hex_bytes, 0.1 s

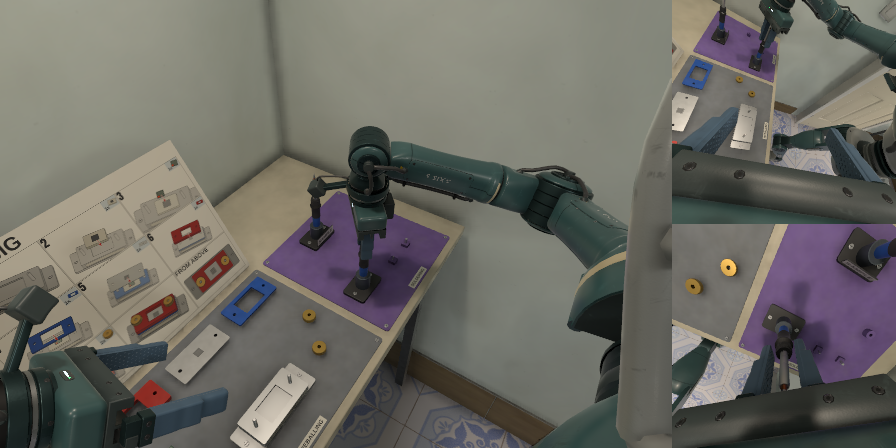R 51 573 548, 1 100 0, -12 0 99, 27. L -160 411 211, 66 55 51, 73 -31 -60, 110. Base. Camera 693, 0 69 73, 100 0 0

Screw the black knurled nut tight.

8008008007FF801790B1B800800800800800800000800800800
